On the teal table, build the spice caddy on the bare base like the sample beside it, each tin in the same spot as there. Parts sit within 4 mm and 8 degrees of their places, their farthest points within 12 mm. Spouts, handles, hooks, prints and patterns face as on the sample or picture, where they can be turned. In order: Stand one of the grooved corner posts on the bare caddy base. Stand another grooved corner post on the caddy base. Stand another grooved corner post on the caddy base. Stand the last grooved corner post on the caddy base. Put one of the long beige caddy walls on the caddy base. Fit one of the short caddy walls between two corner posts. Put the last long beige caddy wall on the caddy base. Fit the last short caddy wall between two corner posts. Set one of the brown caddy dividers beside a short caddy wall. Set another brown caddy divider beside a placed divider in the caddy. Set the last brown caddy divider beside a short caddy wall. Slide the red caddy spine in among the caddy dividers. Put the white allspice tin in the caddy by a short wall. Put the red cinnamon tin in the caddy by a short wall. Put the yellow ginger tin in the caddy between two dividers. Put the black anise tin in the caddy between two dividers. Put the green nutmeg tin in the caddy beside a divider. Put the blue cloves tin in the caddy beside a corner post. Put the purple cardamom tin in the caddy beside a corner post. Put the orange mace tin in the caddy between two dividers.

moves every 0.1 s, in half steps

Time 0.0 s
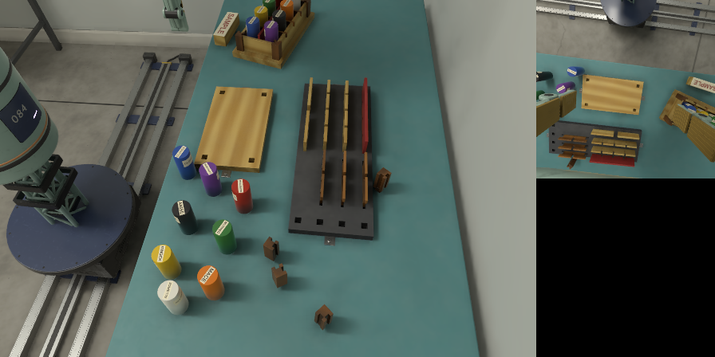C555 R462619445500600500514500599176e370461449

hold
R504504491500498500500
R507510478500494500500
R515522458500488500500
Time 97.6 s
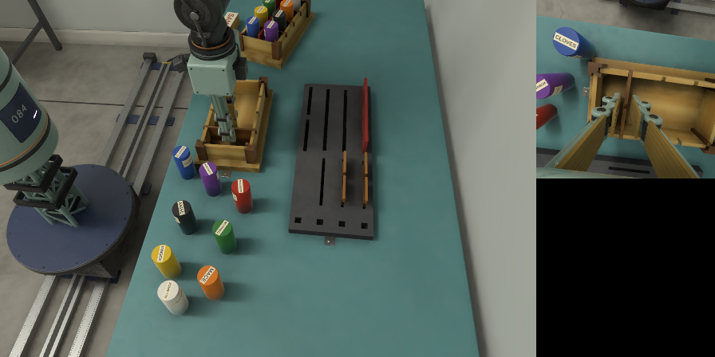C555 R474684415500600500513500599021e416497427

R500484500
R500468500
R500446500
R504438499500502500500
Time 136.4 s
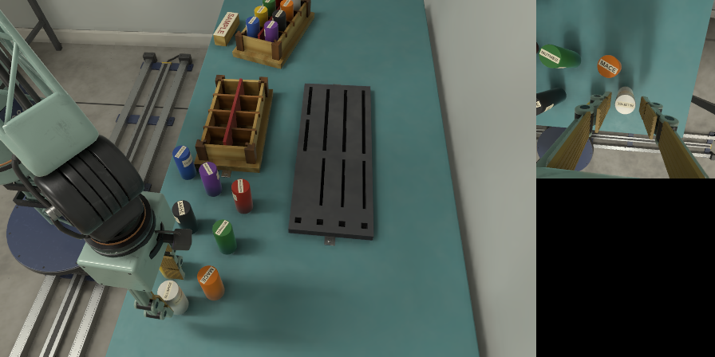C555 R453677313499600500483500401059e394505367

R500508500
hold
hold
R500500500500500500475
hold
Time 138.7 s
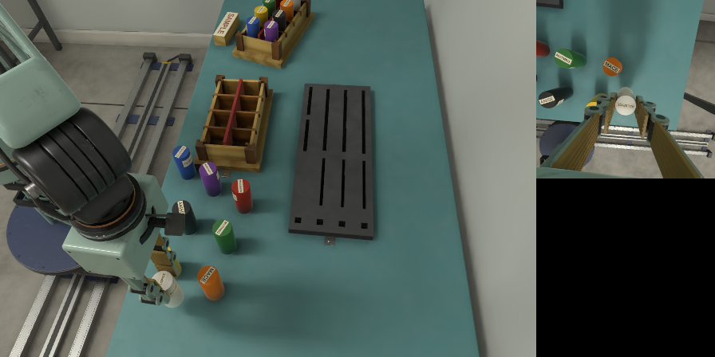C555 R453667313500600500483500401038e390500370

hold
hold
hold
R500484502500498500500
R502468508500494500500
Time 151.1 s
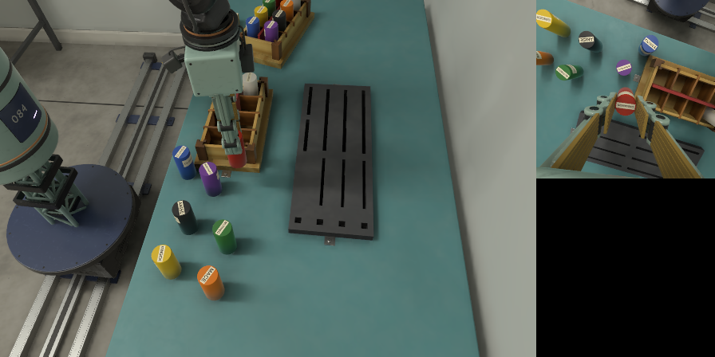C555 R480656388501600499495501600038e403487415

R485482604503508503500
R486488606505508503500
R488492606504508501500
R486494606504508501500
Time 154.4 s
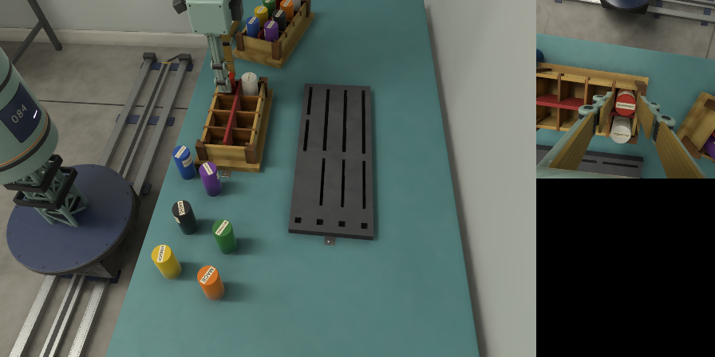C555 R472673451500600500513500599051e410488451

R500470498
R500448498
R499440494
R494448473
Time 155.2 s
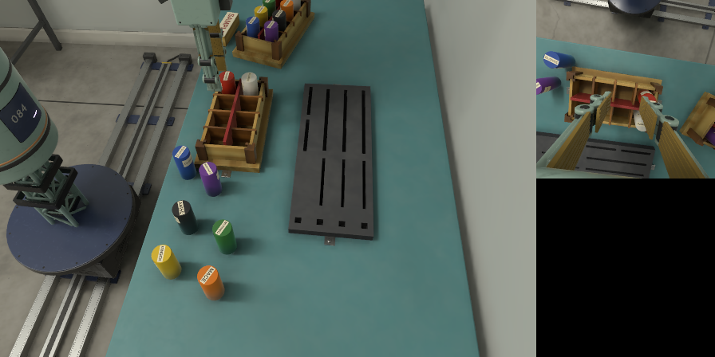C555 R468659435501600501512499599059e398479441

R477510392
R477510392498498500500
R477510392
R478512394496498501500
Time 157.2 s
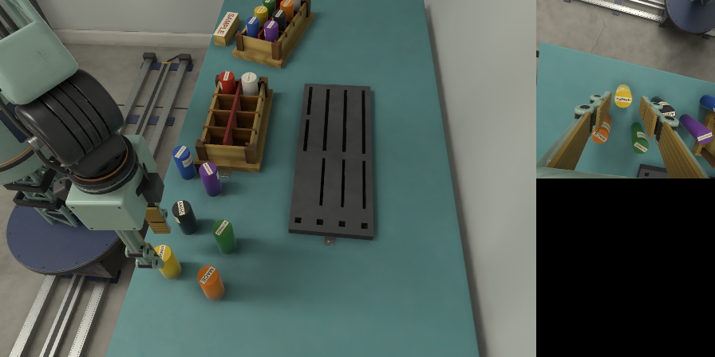C555 R447668332500600502504498600059e389493378

R501500496
hold
hold
R500510500
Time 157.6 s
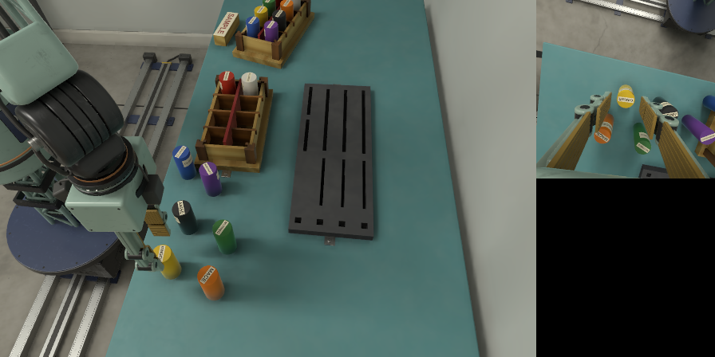C555 R447668331500600501504499600059e389493379

R500522500
R500536500
R500540500
R502534500
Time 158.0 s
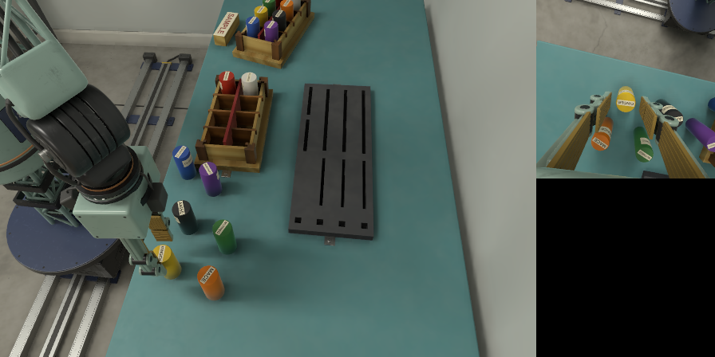C555 R447675331500600500504500600059e392496376

R500522500
R500508500
R500502500
hold
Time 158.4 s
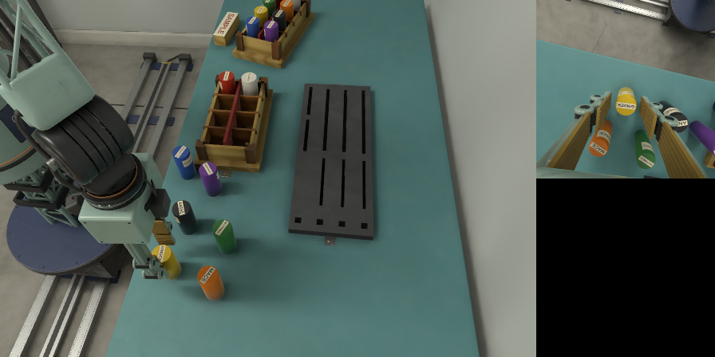C555 R447678331500600500504500600059e393498375

R500500500500500500475
hold
hold
hold
hold
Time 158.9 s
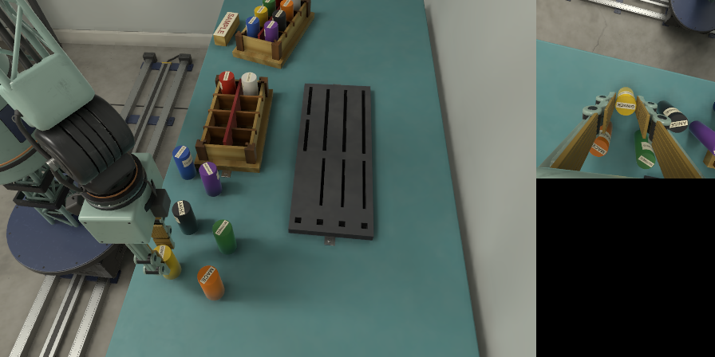C555 R447678331500600500504500600039e393498375

hold
hold
R500500500500500500494
hold
hold
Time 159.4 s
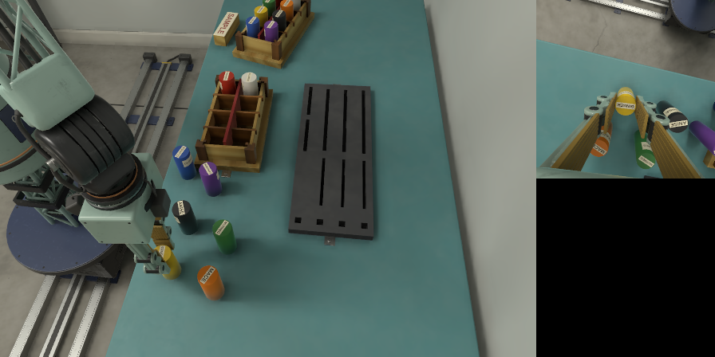C555 R447678331500600500504500600038e393498375

hold
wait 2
R500486500
R500468500
R501440504
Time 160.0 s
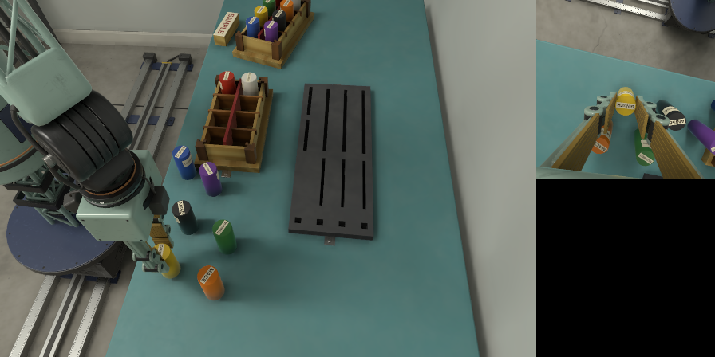C555 R447675331500600500504500600038e391496376

R502420510
R507412531
R513418555
R520436577500502502500
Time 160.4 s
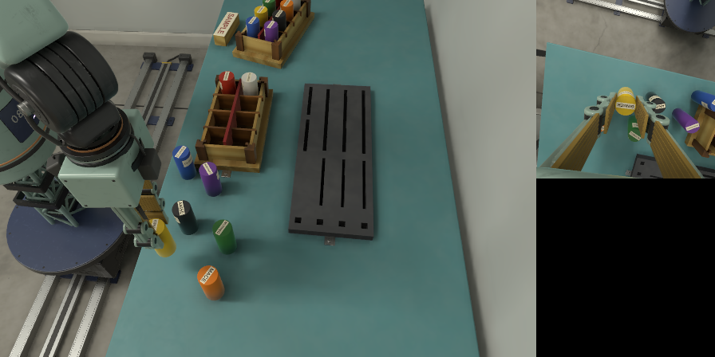C555 R448657337501600500504500600038e385485386

R521454592
R525472599502502501500
R524484603504504501500
R524490605504504501500
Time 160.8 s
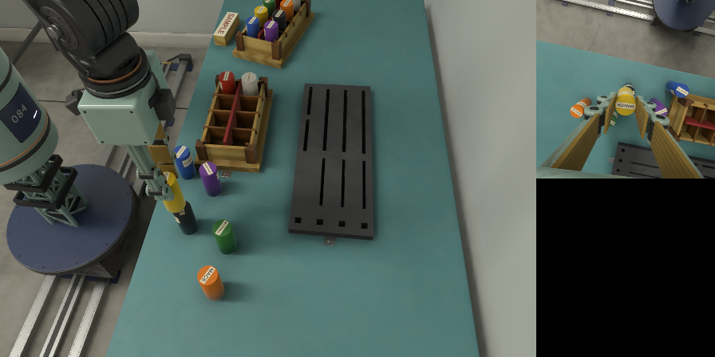C555 R453650358500600499506501600038e384479401

R526496605
R526502605504502499500
R526504605504504499500
R525504607
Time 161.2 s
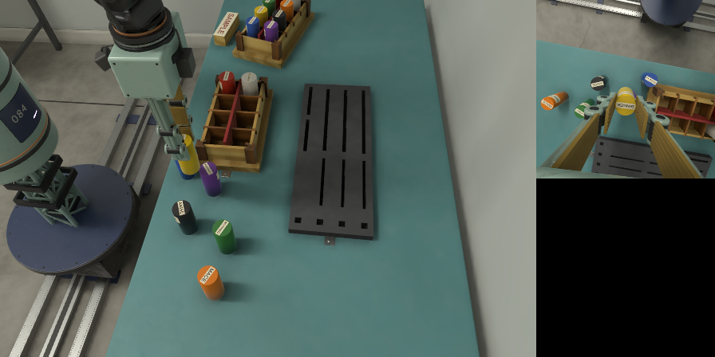C555 R458649380500600499509501600038e387476413

R525506607504502501500
R525506607504502501500
R526508605504504499500
R526508605
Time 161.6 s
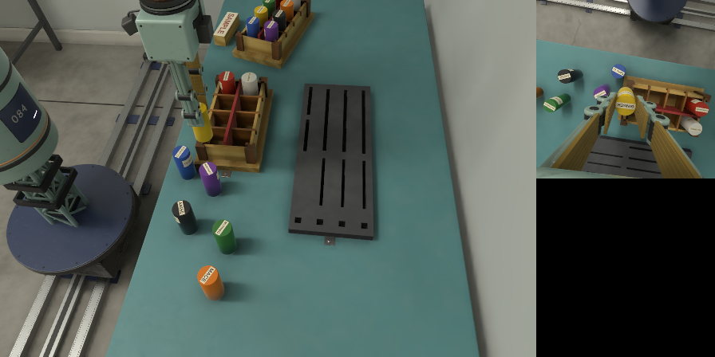C555 R463650402500600499511501599038e391476425

R523510601504502499500
R520514588504502499500
R516522568504502499500
R509526539
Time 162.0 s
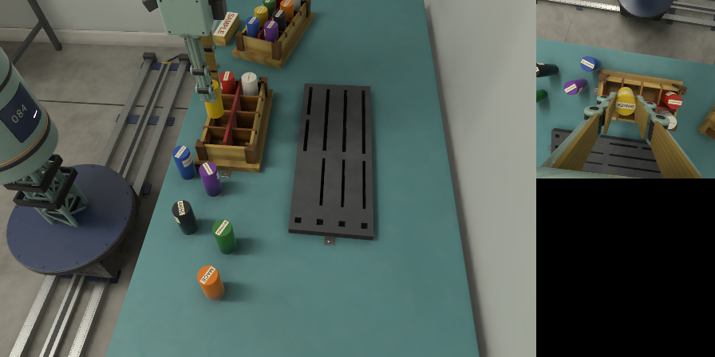C555 R468653421500600499512502599038e395477435

R504524516
R500514502
hold
R500500500
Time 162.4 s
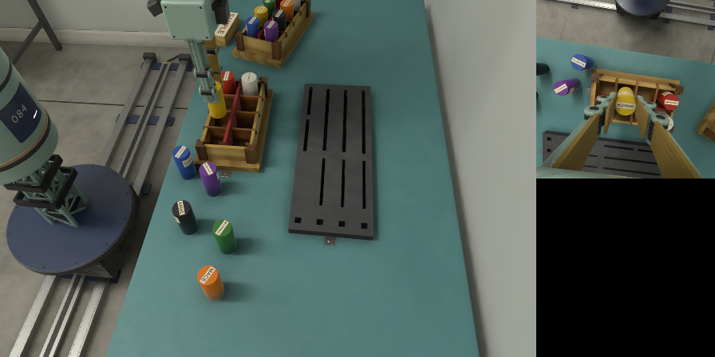C555 R468656423500600500512500599038e397478435

hold
R500502500
R500512500
R500524502500502500500
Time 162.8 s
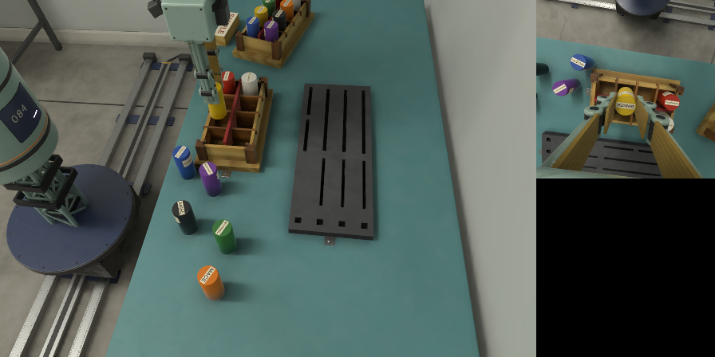C555 R468658423500600500513500599038e397479435

R500540502
R500552500
R500556500
R500554500
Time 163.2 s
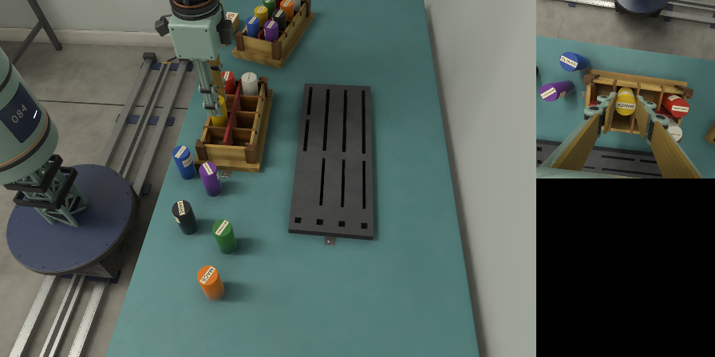C555 R468669423500600500513500599038e404484434

R500538500
R500524500
R500510500
R500504500500500500513
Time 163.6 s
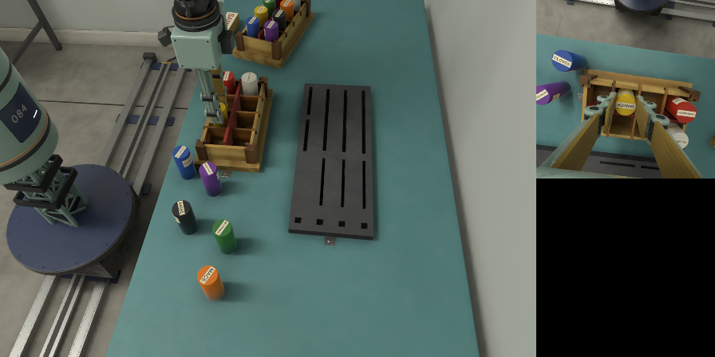C555 R468673423500600500513500599038e408488433

hold
hold
hold
hold
hold
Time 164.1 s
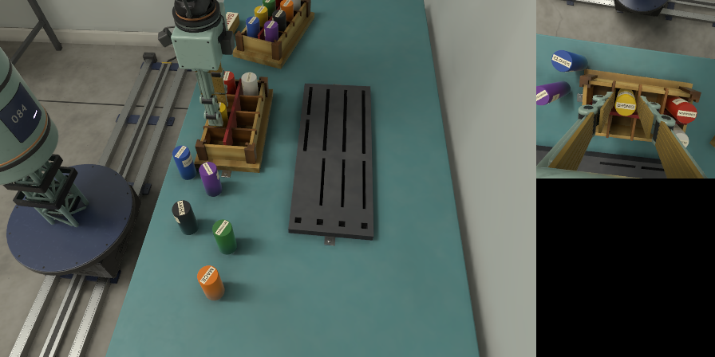C555 R468674423500600500513500599051e408488433

R500486500
R500472500
R500454500
R499448496
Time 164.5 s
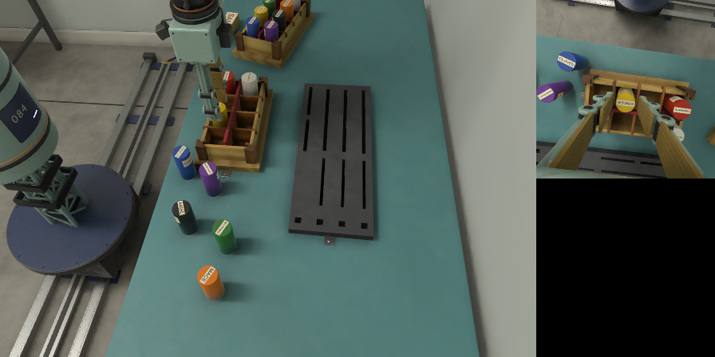C555 R468668423500600500513500599051e404484434

R496454482500498500500
R491470463500494500508
R485490436500488502500
R480502414500484502500
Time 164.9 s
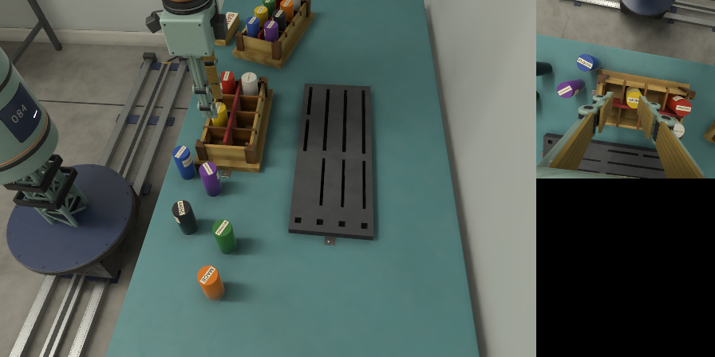C555 R466661415500600500509500600052e399481430

R477510401500484500500
R477514399498484500500
R477514399498482500500
R477514399498482500500
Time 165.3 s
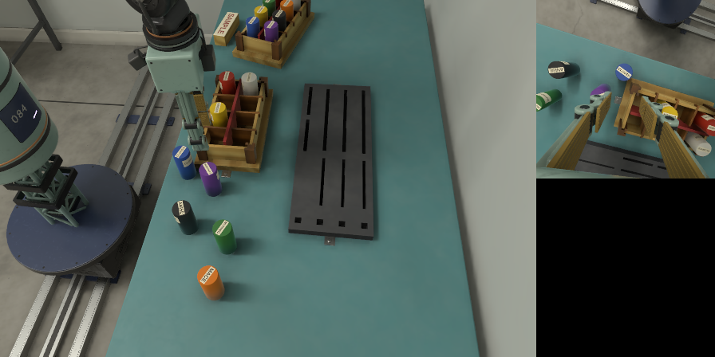C555 R462663394500600502496498600060e397483416

R477514399496482501500
R477514401496484501500
R477514403496484501500
R476512405496484499500
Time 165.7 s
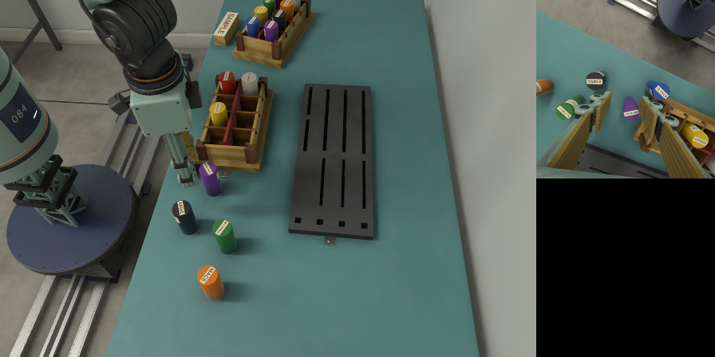C555 R457666373500600502483498599060e396486403

R481510418496486499500
R485508434496488501500
R492506455496492501500
R496506472496496501500
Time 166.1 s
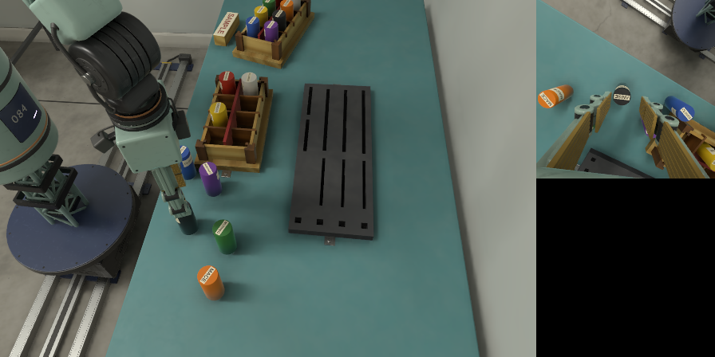C555 R454668358500600502474498597060e394488394

R497502488
hold
hold
hold
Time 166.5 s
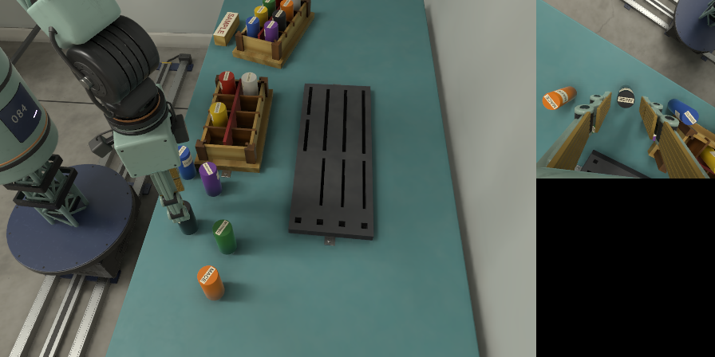C555 R453668356500600500473500596060e394489393

R500512502
R500522502
R500536500
R500540500
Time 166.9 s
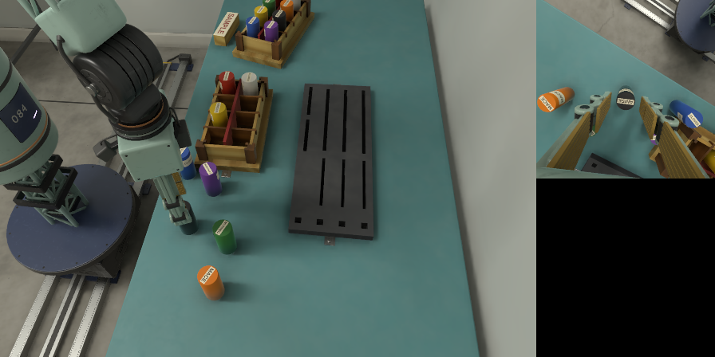C555 R453673357499600500474500596060e396491392

R500534500
R500522500
R500508500
hold
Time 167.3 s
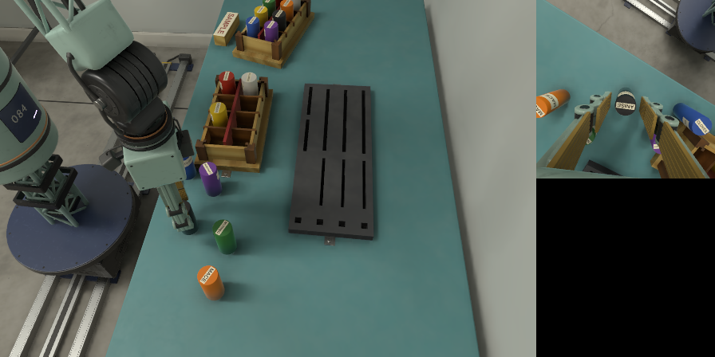C555 R453678357499600500474500596060e399494390

hold
R500500500500500498475
R500500500
R500500500500500500500
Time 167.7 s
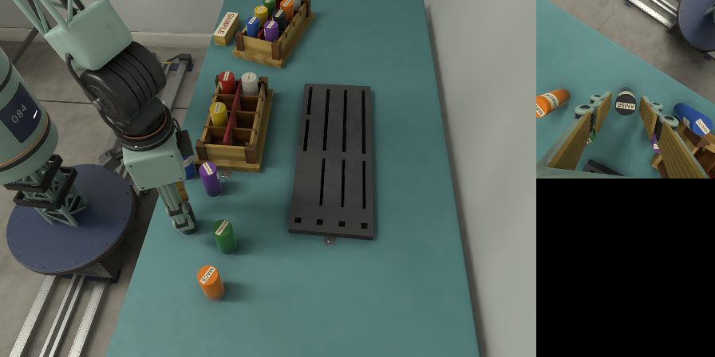C555 R453678357500600500474500596054e399494390

hold
R500500500
hold
hold
R500500500500500500494
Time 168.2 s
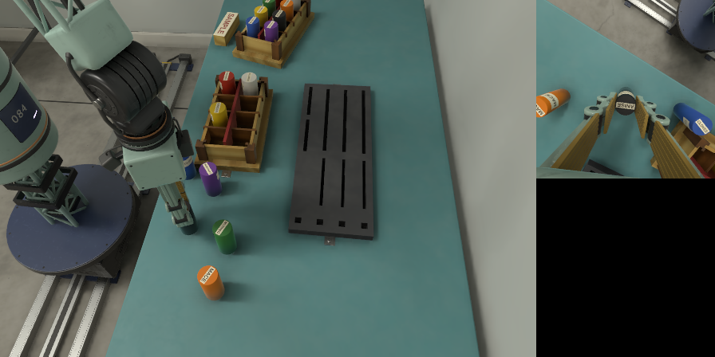C555 R453678357500600500474500596038e399494390

hold
hold
hold
hold
R500486500
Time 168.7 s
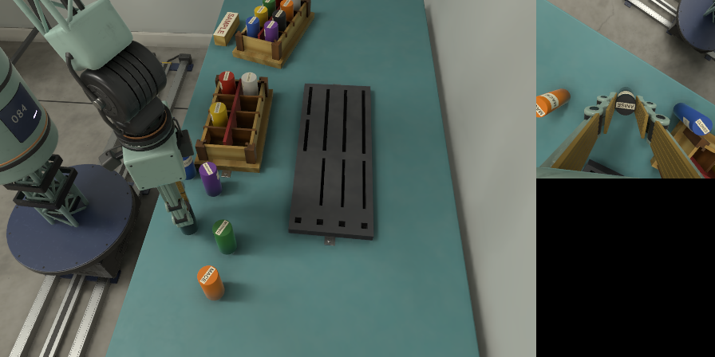C555 R453678357500600500474500596038e399494390

R500468500
R500440502
R504424509
R513418530500506502500
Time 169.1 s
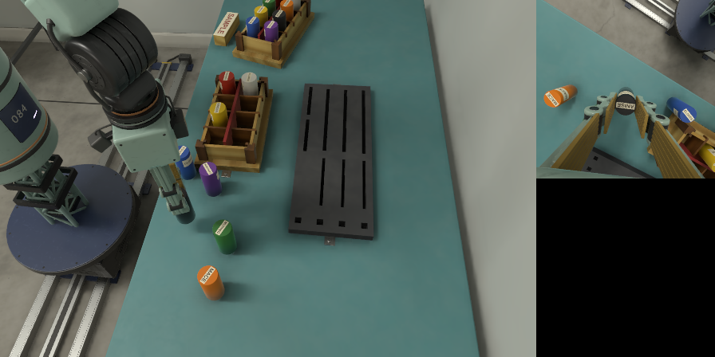C555 R454664358501600500474500597038e393487395

R524426552500510502500
R535444572500512502500
R541460587502514501500
R544476594502516501500
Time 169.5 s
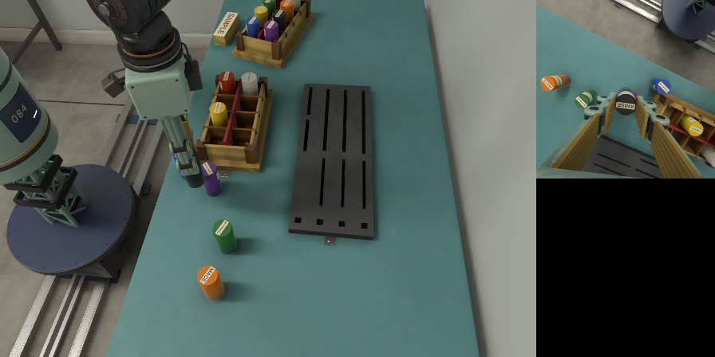C555 R461653374500600499484501599038e391480407

R545486596502516500500
R545494596504516499500
R545498596504518499500
R545500596504518499500
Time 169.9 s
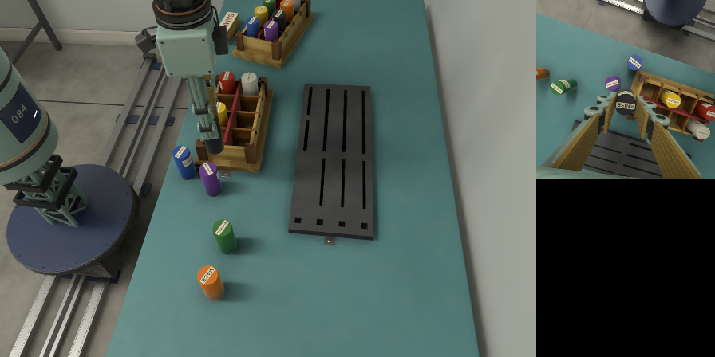C555 R471652395499600499497501600038e395480419

R545500598503516497500
R545500596503516497500
R542502593503516497500
R537510578504514499500
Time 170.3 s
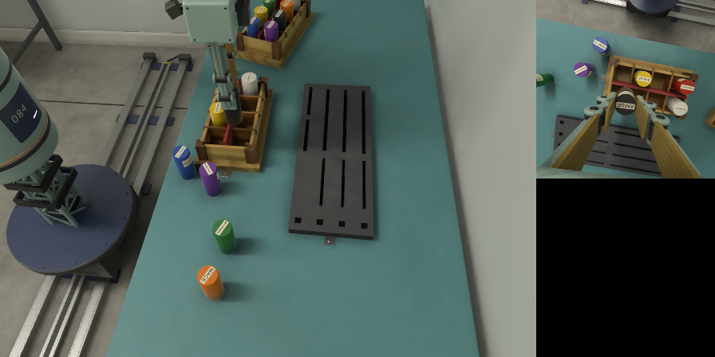C555 R480652415500600499509501600038e400481430

R529518561504510499500
R516524535
R505522513
R500512500
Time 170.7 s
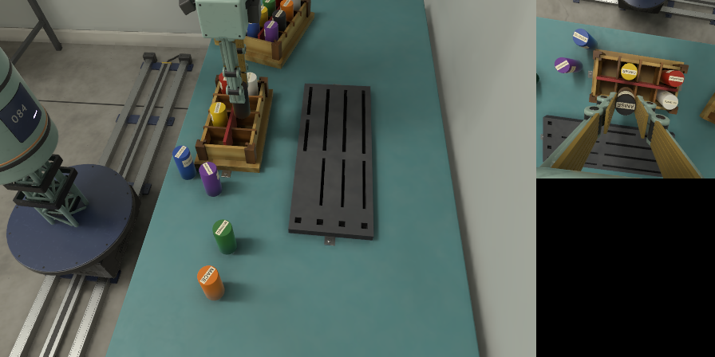C555 R483656421500600500512500599038e404484435

R500504498
R500500500500502500500
hold
hold
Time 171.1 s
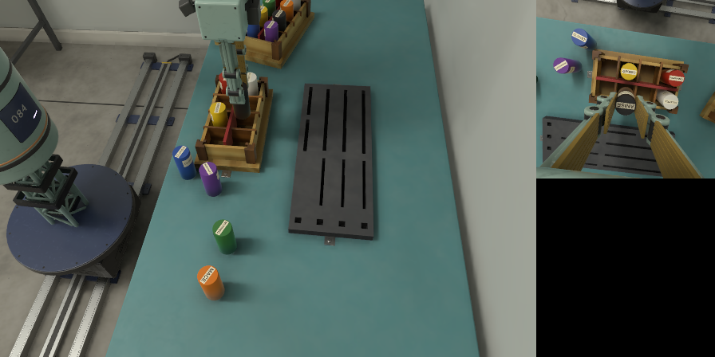C555 R483656421500600500513500599038e404484434

R500510500
R500524500
R500544500
R500554500
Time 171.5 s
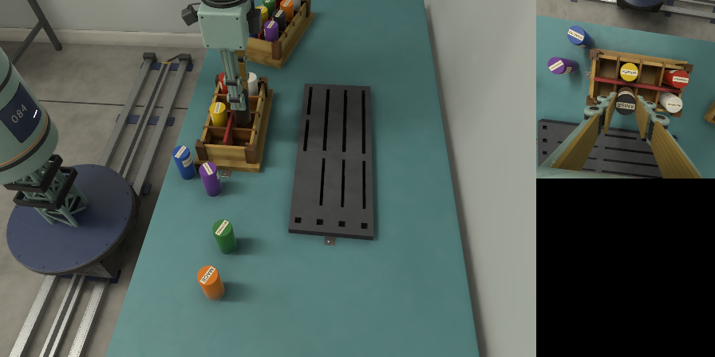C555 R483663421499600500513500599038e407487434

R500556500500500498500
R500552500
R500538500
R500524500
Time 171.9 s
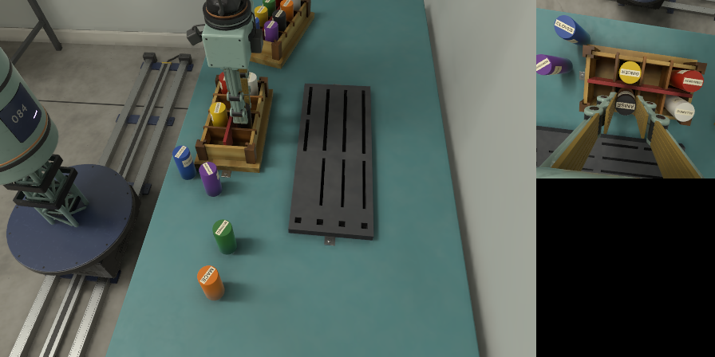C555 R483673421500600500513500599038e413493433

R500510500
R500504500500500500513
hold
hold
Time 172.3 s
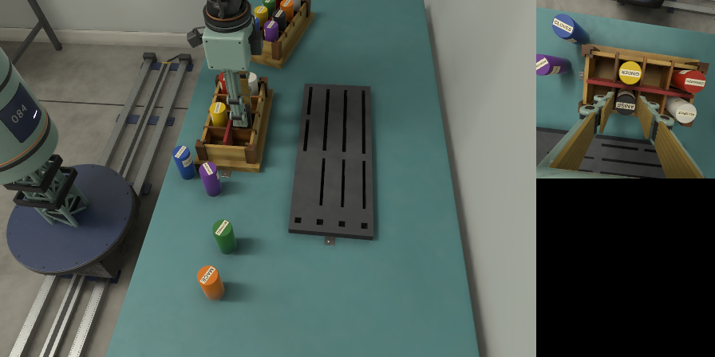C555 R483673421500600500513500599051e414493433

hold
hold
hold
R500486500
R500468500
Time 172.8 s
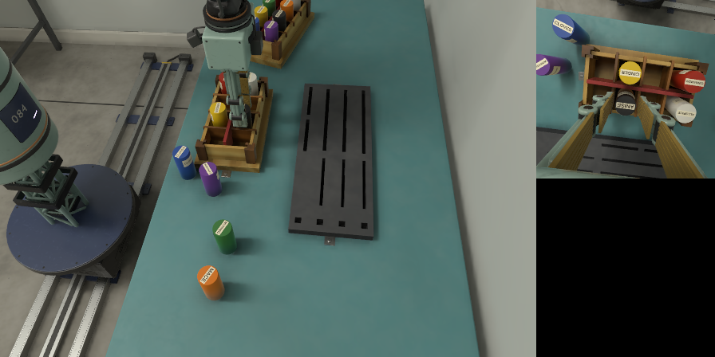C555 R483673421500600500513500599051e414493433

R500450498
R499446494
R498456474500496500500
R494474448500492500508
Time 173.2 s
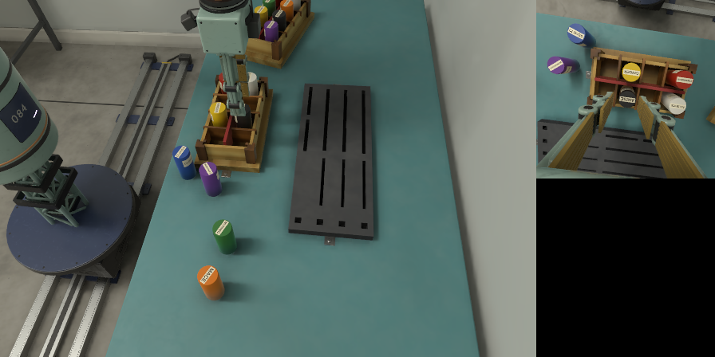C555 R482662419501600500512500599051e407487433

R493494415500488502500
R491506397500486502500
R489512390500486500500
R486514388500484500500
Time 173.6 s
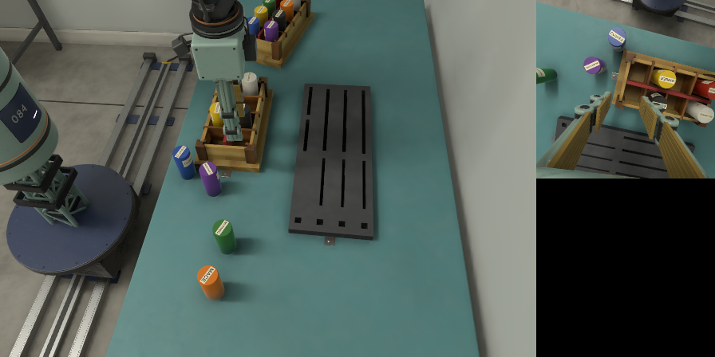C555 R481662399500600501502499600059e406489420

R486512388498484500500
R488514388496486501500
R489512390496486499500
R489512390496484499500
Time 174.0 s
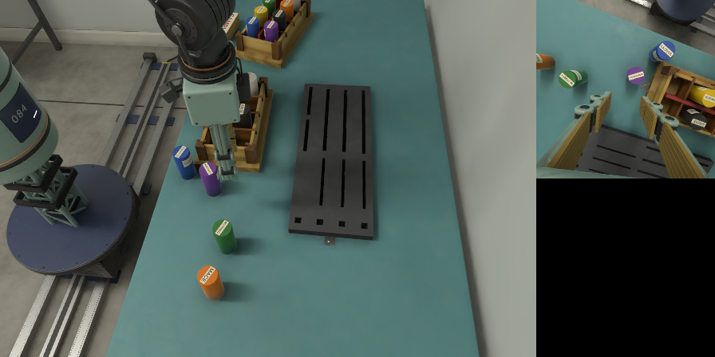C555 R478665375500600502491498600059e406493406

R489516390496484499500
R489514392496486499500
R490510404498488499500
R492510422498490500500
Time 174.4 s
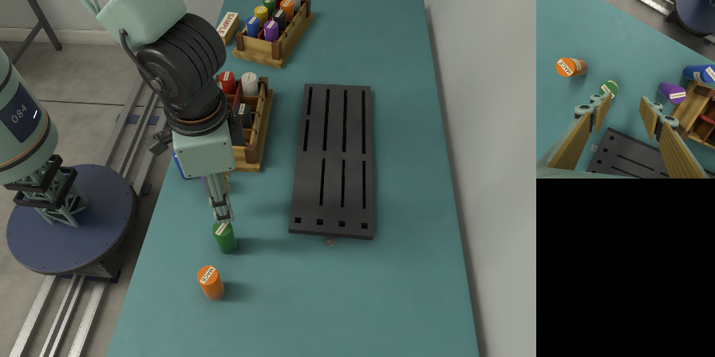C555 R476668352500600502480498598059e404498392

R494506448496492501500
R497506470
R499502486496498499500
hold
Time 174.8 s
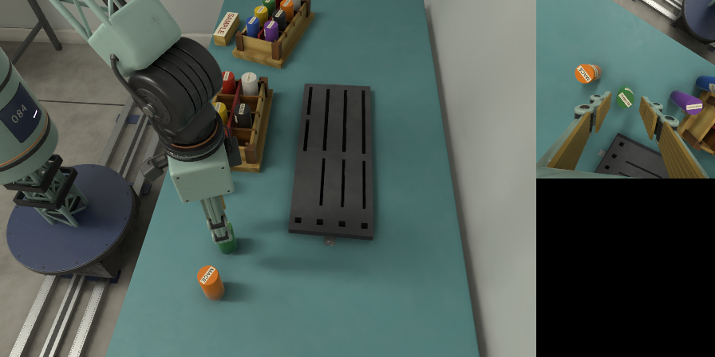C555 R475669344500600501476499597059e404501387

hold
hold
R500510502
R500522502
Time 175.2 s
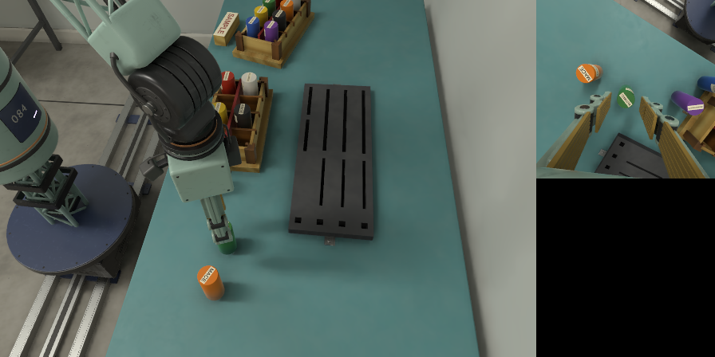C555 R475669344500600500476500597059e404501388

R500536502
R500540500
R500534500
R500522500
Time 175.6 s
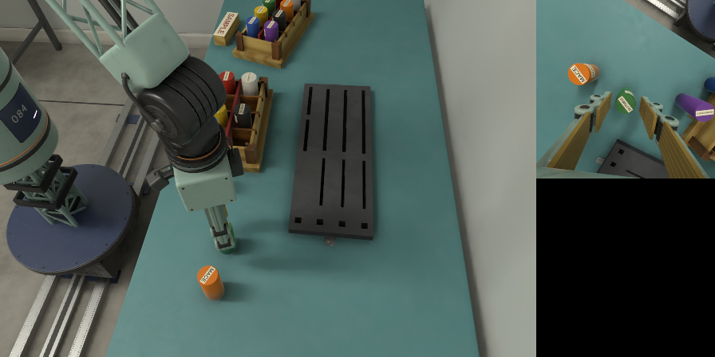C555 R475677345500600500476499597059e408505386

R500508500
hold
hold
R500500500500500500475
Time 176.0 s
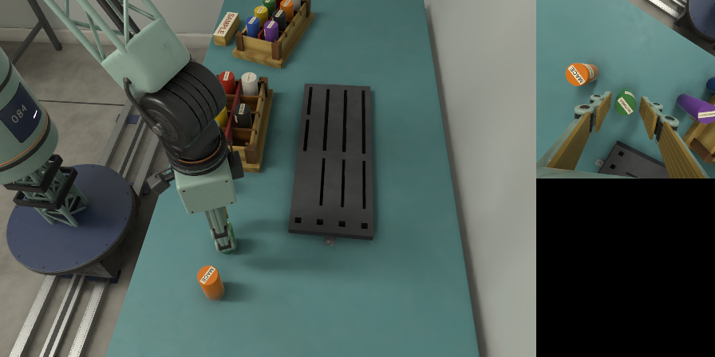C555 R475678345500600500476500597059e408506386

R500500500
hold
hold
hold
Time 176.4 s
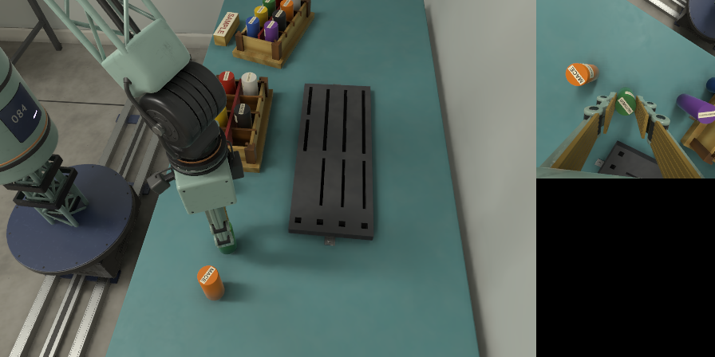C555 R475678345500600500476500597038e408506386

hold
hold
R500500500500500500494
hold
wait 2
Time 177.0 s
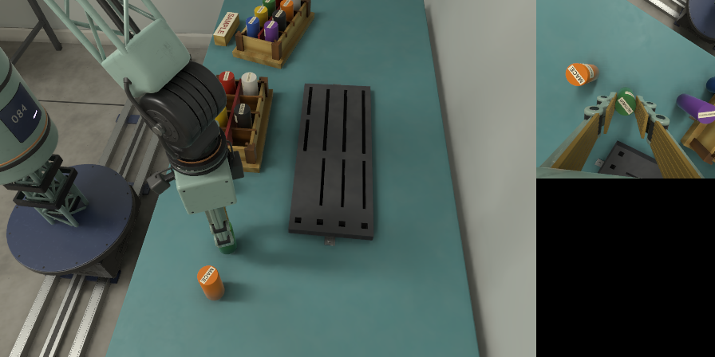C555 R475678345500600500476500597038e408506386

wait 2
R500486500
R500466500
R499434504
R498414511
